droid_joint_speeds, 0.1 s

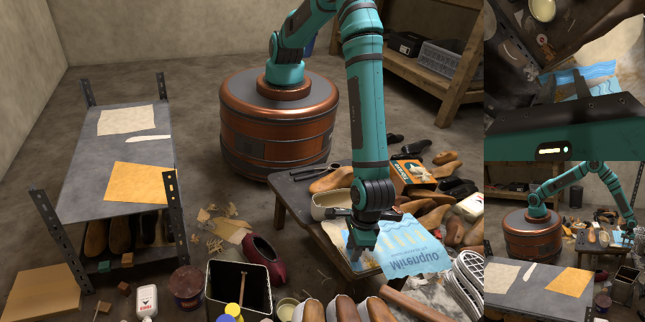R joints 6 53 92 0 35 -80, 911 -87 43, 0 0 -100, -96 26 0, 33. Camera 1382 -528 777, -78 19 -59, 24 97 0

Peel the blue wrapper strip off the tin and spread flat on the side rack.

[0.00, 0.02, -0.02, 0.00, 0.00, 0.00, 0.70]
